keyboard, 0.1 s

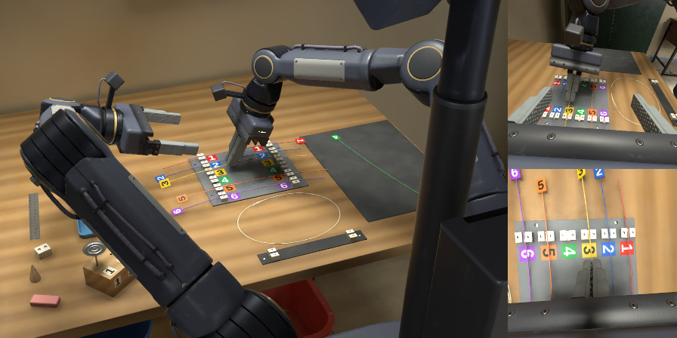R -52 778 1228, -38 92 -1, -36 -14 92, 1. L -139 668 1142, 89 31 33, 35 -1 -94, 110. Base. Camera 807, -1 55 84, 100 1 0

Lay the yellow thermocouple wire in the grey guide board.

R> a1 f1 z4
